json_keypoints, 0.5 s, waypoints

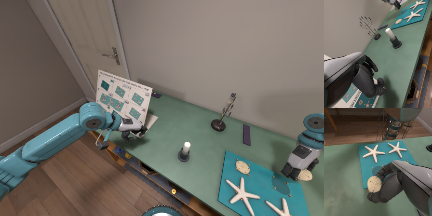R 287 -561 80, -24 -51 -83, -32 84 -43, 52, tips 15 14 124, 21 80 126, 4 80 125. L 422 118 121, 0 0 -100, -50 86 0, 13, tips 18 -27 107, 18 -67 107, 7 -43 74. Base. Head 0 44. Camera 156 0 570, 72 0 -70, 0 -100 0
{"right": {"points": [315.4, -499.2, 179.4, 298.6, -590.8, 95.6, 275.6, -530.3, 64.8], "thumb": [15.2, 13.6, 124.1], "index": [21.0, 80.2, 125.7], "middle": [4.1, 80.4, 125.2]}, "left": {"points": [422.0, 118.6, 241.5, 413.9, 132.4, 121.4, 430.4, 104.1, 121.5], "thumb": [17.6, -27.3, 106.6], "index": [17.6, -66.9, 107.4], "middle": [6.5, -43.5, 74.0]}, "base": [0.0, 0.0, 0.000], "head": [-0.002, 0.769]}

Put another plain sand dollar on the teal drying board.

{"right": {"points": [272.7, -504.3, 181.5, 288.1, -551.5, 68.6, 246.4, -513.6, 61.4], "thumb": [16.0, 21.5, 123.6], "index": [20.7, 74.9, 124.8], "middle": [4.3, 77.7, 124.4]}, "left": {"points": [422.0, 118.6, 241.5, 413.9, 132.5, 121.5, 430.4, 104.0, 121.5], "thumb": [17.6, -27.2, 106.6], "index": [17.6, -67.0, 107.5], "middle": [6.5, -43.5, 74.1]}, "head": [-0.004, 0.770]}
